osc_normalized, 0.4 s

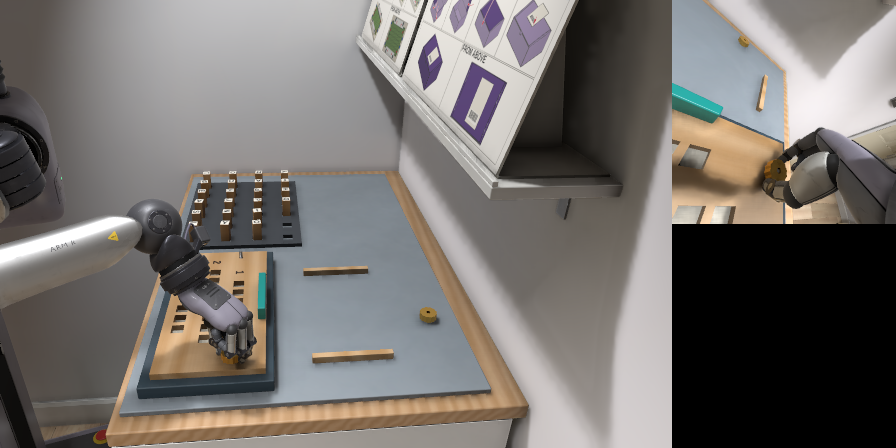R 337 -424 52, 0 0 -100, 68 -73 0, 12, tips 12 22 104, 13 56 105, 6 37 61, -8 34 54. Base. Camera 250 -996 552, 34 82 -47, 93 -37 3

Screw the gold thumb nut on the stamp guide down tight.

[0.002, 0.001, -0.003, 0.004, -0.003, -0.425, 1.00, 0.010, 0.070, -0.054, 0.013, -0.059, -0.048, 0.000, 0.001, -0.015, 0.000, 0.000, -0.009, 0.000, 0.000, 0.000]
